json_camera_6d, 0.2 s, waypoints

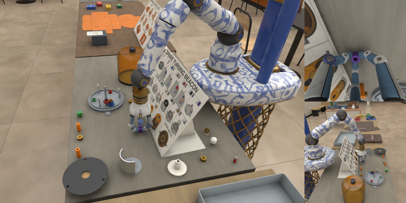R -52 115 1012, -3 80 60, -89 -29 34, 17, tips 0 -17 147, 15 9 147, -14 8 147. Base. Camera 722, 4 -80 -60
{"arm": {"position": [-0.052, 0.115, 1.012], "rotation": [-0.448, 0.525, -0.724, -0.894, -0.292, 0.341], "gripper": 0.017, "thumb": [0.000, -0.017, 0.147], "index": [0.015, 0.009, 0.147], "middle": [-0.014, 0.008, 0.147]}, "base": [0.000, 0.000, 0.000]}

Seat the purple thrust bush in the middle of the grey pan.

{"arm": {"position": [-0.052, 0.114, 1.012], "rotation": [-0.440, 0.527, -0.727, -0.897, -0.287, 0.335], "gripper": 0.001, "thumb": [0.000, -0.008, 0.142], "index": [0.003, 0.002, 0.140], "middle": [-0.003, 0.001, 0.141]}, "base": [0.000, 0.000, 0.000]}
